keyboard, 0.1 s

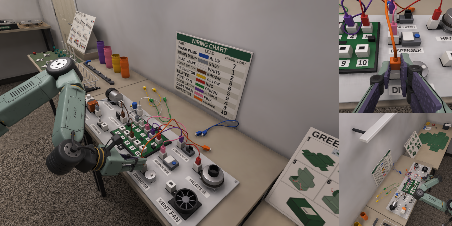R -94 526 463, 64 60 48, 61 -2 -79, 15. Base. Camera 1450, 2 57 82, 100 -3 0

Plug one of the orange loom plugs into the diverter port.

> x15
